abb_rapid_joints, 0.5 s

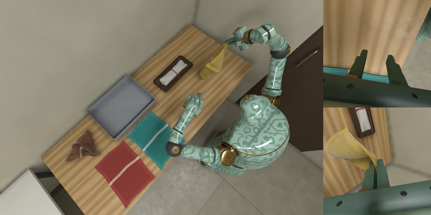R joints 164 36 -83 82 -131 131 -91, 581 -215 423, 64 0 -77, 77 2 64, 3. L joints 133 41 -84 116 -113 126 -57, 489 160 121, -1 2 -100, -100 -1 1, 39. Torso joints 88. Base. Camera 379 514 1180, 25 -22 -94, -72 -70 -2
T_ROB_R: MoveAbsJ [163.8,35.7,-82.8,82.0,-131.5,131.3,-91.3], vmax, fine, tool0;
T_ROB_R: g_MoveTo 2.9;
T_ROB_L: MoveAbsJ [132.7,41.1,-83.8,115.8,-113.2,126.4,-56.6], vmax, fine, tool0;
T_ROB_L: g_MoveTo 39.2;
Set_torso [88.3];
Set_base [0.0,0.0,0.0];

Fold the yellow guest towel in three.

T_ROB_R: MoveAbsJ [163.8,35.7,-82.8,82.0,-131.5,131.3,-91.2], vmax, fine, tool0;
T_ROB_R: g_MoveTo 0.0;
Set_base [0.1,-0.1,0.0];
